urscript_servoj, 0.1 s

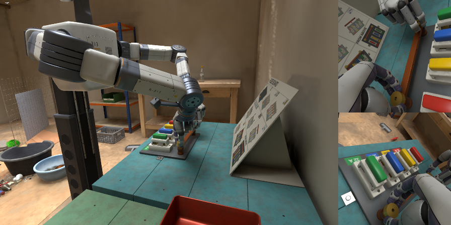R joints 79 31 -103 77 124 -63 -87, 516 -87 859, 0 -1 -100, -49 87 -1, 19, tips 15 29 124, 24 63 126, 6 64 125, -9 40 59, -21 40 53. L joints 86 45 -116 109 52 -32 39, 509 112 859, 0 1 -100, -69 72 1, 20, tips 16 -29 124, 24 -63 125, 6 -64 125, -10 -40 60, -21 -39 54. Torso joints 725. Base. Camera 734 -684 1138, -38 89 -25, 92 38 -5
servoj([1.3822, 0.5339, -1.7916, 1.3476, 2.1582, -1.1041, -1.5152]) # right
rq_move(203) # right
set_thumb([0.015, 0.029, 0.124]) # right
set_index([0.024, 0.063, 0.126]) # right
set_middle([0.006, 0.064, 0.125]) # right
set_ring([-0.009, 0.040, 0.059]) # right
set_little([-0.021, 0.040, 0.053]) # right
servoj([1.5025, 0.7859, -2.0243, 1.9033, 0.9118, -0.5566, 0.6796]) # left
rq_move(203) # left
set_thumb([0.016, -0.029, 0.124]) # left
set_index([0.024, -0.063, 0.125]) # left
set_middle([0.006, -0.064, 0.125]) # left
set_ring([-0.010, -0.040, 0.060]) # left
set_little([-0.021, -0.039, 0.054]) # left
set_torso([0.725])
set_base([0.000, 0.000, 0.0000])

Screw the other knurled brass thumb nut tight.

servoj([1.4036, 0.6408, -1.8372, 1.5188, 2.0727, -0.8178, -1.1290]) # right
rq_move(242) # right
set_thumb([0.018, 0.049, 0.119]) # right
set_index([0.022, 0.052, 0.122]) # right
set_middle([0.005, 0.057, 0.122]) # right
set_ring([-0.010, 0.041, 0.057]) # right
set_little([-0.021, 0.040, 0.052]) # right
servoj([1.6419, 0.7269, -2.2028, 1.8256, 1.3360, -0.3586, 0.1791]) # left
rq_move(241) # left
set_thumb([0.016, -0.047, 0.118]) # left
set_index([0.023, -0.057, 0.123]) # left
set_middle([0.006, -0.057, 0.122]) # left
set_ring([-0.010, -0.041, 0.057]) # left
set_little([-0.021, -0.040, 0.053]) # left
